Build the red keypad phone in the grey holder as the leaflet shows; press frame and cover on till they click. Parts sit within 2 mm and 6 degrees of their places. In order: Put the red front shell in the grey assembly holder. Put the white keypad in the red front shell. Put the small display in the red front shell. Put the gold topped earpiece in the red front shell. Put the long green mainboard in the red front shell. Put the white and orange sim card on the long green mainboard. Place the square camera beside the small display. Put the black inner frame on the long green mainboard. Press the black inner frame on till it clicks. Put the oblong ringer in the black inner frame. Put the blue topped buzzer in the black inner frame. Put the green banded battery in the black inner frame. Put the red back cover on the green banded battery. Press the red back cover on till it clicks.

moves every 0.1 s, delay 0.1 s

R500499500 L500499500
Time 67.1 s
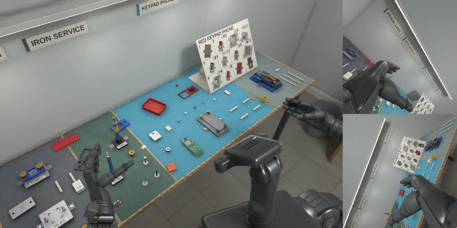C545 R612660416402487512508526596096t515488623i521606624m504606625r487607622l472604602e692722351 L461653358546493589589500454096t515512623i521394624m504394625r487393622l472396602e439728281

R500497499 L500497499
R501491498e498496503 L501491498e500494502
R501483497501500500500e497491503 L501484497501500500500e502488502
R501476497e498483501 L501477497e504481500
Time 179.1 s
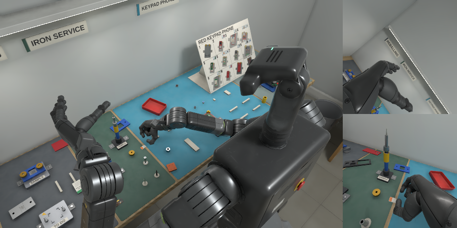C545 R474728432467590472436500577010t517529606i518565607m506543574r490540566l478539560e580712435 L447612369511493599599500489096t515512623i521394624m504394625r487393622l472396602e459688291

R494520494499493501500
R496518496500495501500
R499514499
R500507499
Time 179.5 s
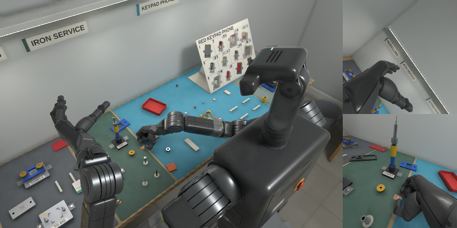C545 R471735429469590469430500571010t517529606i518565607m506543574r490540566l478539560e581713434 L447612369511493599599500489096t515512623i521394624m504394625r487393622l472396602e459688291

R501503500
hold
hold
Rt500505501i500496501
R501500500
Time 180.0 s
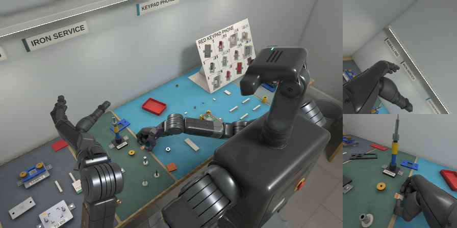C545 R471737429469590470429499571010t517529606i518565607m506543574r490540566l478539560e581714433 L447612369511493599599500489096t515512623i521394624m504394625r487393622l472396602e459688291

Rt500504500i500495500
Ri500495500
Ri501495500
Rt500499500i500497500
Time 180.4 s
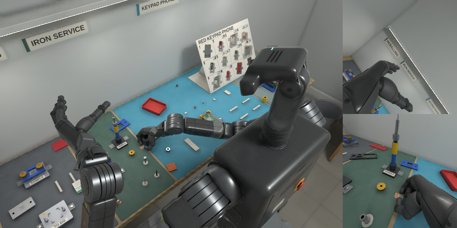C545 R471737429469590470429499571003t517534606i518561608m506543574r490540566l478539560e581713433 L447612369511493599599500489096t515512623i521394624m504394625r487393622l472396602e459689291

Rt500499499i500498499m500500499r500500499l501500499
Rt500500499m500500497r500500497l501500497
Rt500502499i500497499
Rm500500497r500500497l500500497
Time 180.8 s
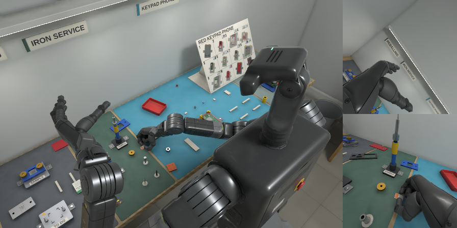C545 R471737429469590470429499571003t517533606i518559608m506543573r490540565l479539559e581713433 L447612369511493599599500489096t515512623i521394624m504394625r487393622l472396602e459688291

Rm500500497l500501498
Rr500501498
hold
hold
hold
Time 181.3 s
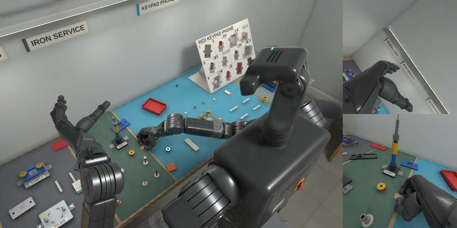C545 R471737429469590470429499571003t517533606i518559608m506543569r490541561l479540555e581713433 L447612369511493599599500489096t515512623i521394624m504394625r487393622l472396602e459688291

hold
R501498501
R501494501
R501487501
R501479500
R501476500e494492507
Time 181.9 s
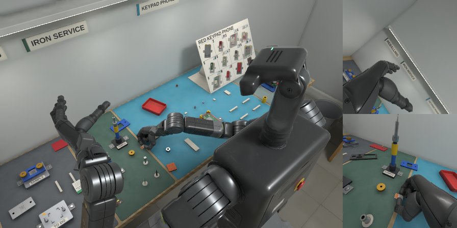C545 R471735429469590470430500571003t517533606i518559608m506543569r490541561l479540555e580713433 L447612369511493599599500489096t515512623i521394624m504394625r487393622l472396602e459688291

R501477500
R501483501
hold
R500497501
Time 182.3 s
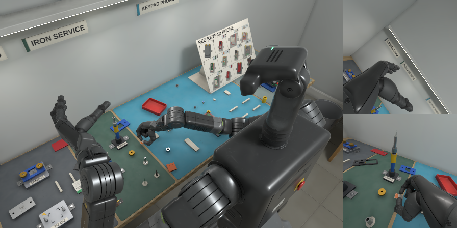C545 R471727429469590470430500571003t517533606i518559608m506543569r490541561l479540555e579711436 L447612369511493599599500489096t515512623i521394624m504394625r487393622l472396602e459688291

hold
hold
R506488502
R513476505
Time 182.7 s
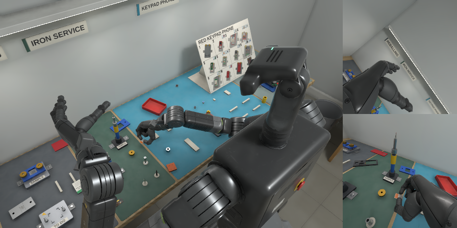C545 R471726429469590470430500571003t517533606i518559608m506543569r490541561l479540555e578710436 L447612369511493599599500489096t515512623i521394624m504394625r487393622l472396602e459688291

R523464514501501504500
R532461522502503510500e529497521
R538467531505506518500e550504519
R541477537509508523500e565511509
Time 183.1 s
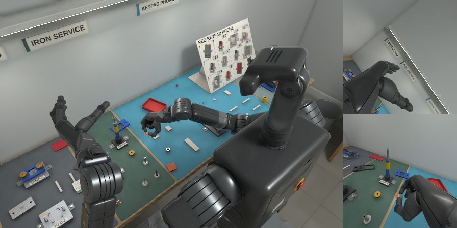C545 R478715434463589471431495572003t517533606i518559608m506543569r490541561l479540555e584709441 L447612369511493599599500489096t515512623i521394624m504394625r487393622l472396602e459688291

R540489539511509526500e570517494
R539495540513509526500e570517484
R542500540514510523500e567514477
R548502540514510518500
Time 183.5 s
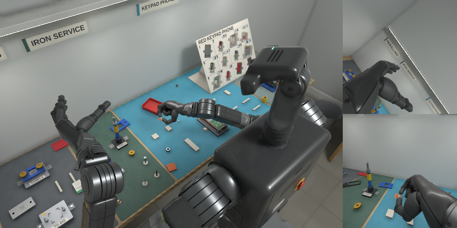C545 R493708449434575489446464576003t517533606i518559608m506543569r490541561l479540555e610714441 L447612369511493599599500489096t515512623i521394624m504394625r487393622l472396602e459689291

R556502534511508509500
R561501525506506499500
R562499512498503488500
R561499502490500480500e554448532
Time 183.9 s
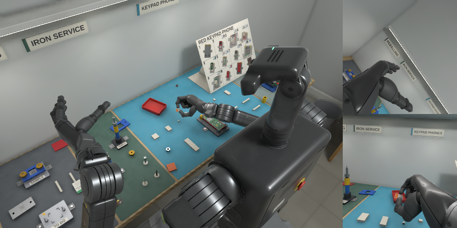C545 R513708462424565507460446574003t517533606i518559608m506543569r490541561l479540555e635714434 L447612368511493599599500489096t515512623i521394624m504394625r487393622l472396602e459689291

R557499496485498476500e546435539
R554503493482496474500
R553510493480496474500
R553518495480496476500
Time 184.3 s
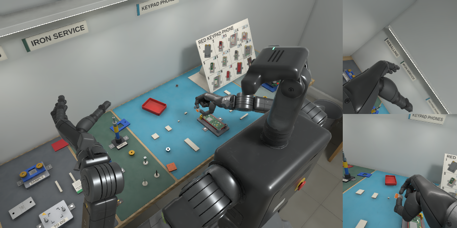C545 R537708461445583494448472580003t517533606i518559608m506543569r490541561l479540555e654692446 L447611369511493599599500489096t515512623i521394624m504394625r487393622l472396602e459689291

R545530500484497483500
R535540505490498490500
R523541506495500495500
R515533505498500498500
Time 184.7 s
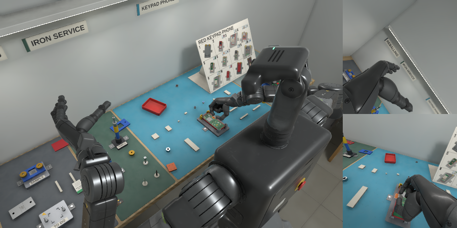C545 R555719459467590473441502581003t517533606i518559608m506543569r490541561l479540555e665672448 L448611369511493599599501489096t515512623i521394624m504394625r487393622l472396602e459689291

R507523503
R502515501
R500508500
hold
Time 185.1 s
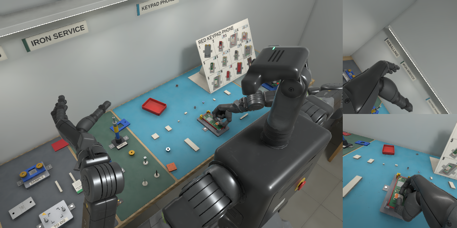C545 R559729460468590472441504581003t517533606i518559608m506543569r490541561l479540555e667671446 L448611369511493599599500489096t515512623i521394624m504394625r487393622l472396602e459689291

R500500501
hold
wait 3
R499500501
hold
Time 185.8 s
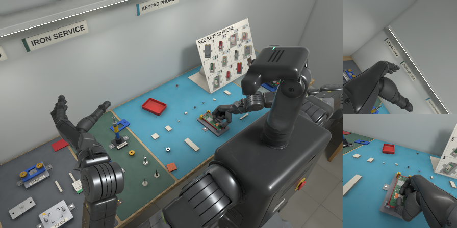C545 R559730460468590472441504581003t517533606i518559608m506543569r490541561l479540555e667672446 L448611369511493599599500489096t515512623i521394624m504394625r487393622l472396602e459689291

hold
R499500500
hold
hold
hold
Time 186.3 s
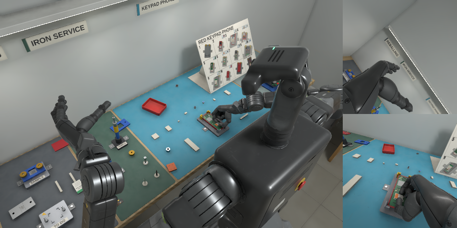C545 R559730460468590472441504581003t517533606i518559608m506543569r490541561l479540555e666672446 L448611369511493599599500489096t515512623i521394624m504394625r487393622l472396602e459689291

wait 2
R500500502500501499500
R501501502
R500501502499501499500
R500502501
hold
